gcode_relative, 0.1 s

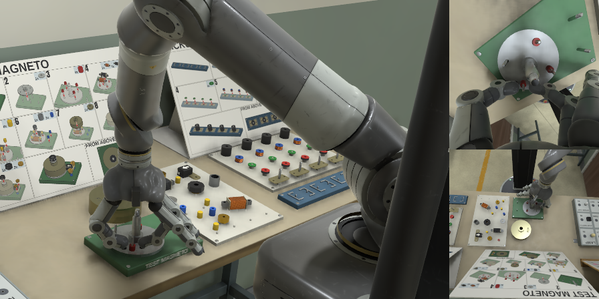R 515 78 25, -3 -4 -100, -58 -81 5, 17, tips 0 -21 157, 30 119 162, 0 19 160, -30 119 162. Camera -412 871 778, 62 -68 -40, -70 -71 11

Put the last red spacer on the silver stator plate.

G91 G1 X-0.5 Y-0.8 Z1.8 A0.0 B0.0 C0.0 S17.6
